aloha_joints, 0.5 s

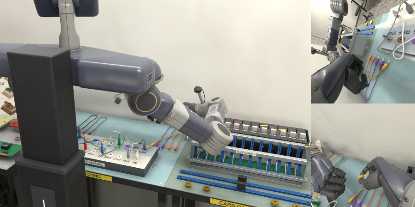R joints 58 57 -77 64 118 -66 -12, 541 -186 122, -30 80 -53, 94 34 -2, 0, tips 14 37 124, 17 56 125, 6 45 63, -10 43 56, -22 42 51. L joints 11 78 -94 73 106 -45 -75, 492 -124 105, 34 -20 -92, 46 89 -2, 5, tips 18 -32 106, 18 -62 108, 6 -44 74, -10 -40 66, -21 -39 60. Torso joints 560. Base. Camera -829 -551 787, 88 28 -39, 31 -95 1
[0.194, 1.353, -1.645, 1.267, 1.850, -0.789, -1.311, 0.06, 0.018, -0.032, 0.106, 0.018, -0.062, 0.108, 0.006, -0.044, 0.074, -0.010, -0.040, 0.066, -0.021, -0.039, 0.060, 1.005, 0.988, -1.337, 1.116, 2.062, -1.149, -0.210, 0.00, 0.014, 0.037, 0.124, 0.017, 0.056, 0.125, 0.006, 0.045, 0.063, -0.010, 0.043, 0.056, -0.022, 0.042, 0.051, 0.560, 0.000, 0.000, 0.000]

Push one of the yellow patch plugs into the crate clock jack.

[0.145, 1.355, -1.714, 1.209, 1.845, -0.791, -0.971, 0.05, 0.018, -0.032, 0.106, 0.019, -0.062, 0.108, 0.007, -0.044, 0.074, -0.010, -0.040, 0.066, -0.021, -0.039, 0.060, 1.005, 0.988, -1.337, 1.116, 2.062, -1.149, -0.211, 0.00, 0.018, 0.065, 0.112, 0.021, 0.028, 0.111, 0.006, 0.045, 0.063, -0.011, 0.042, 0.056, -0.021, 0.042, 0.051, 0.560, 0.000, 0.000, 0.000]
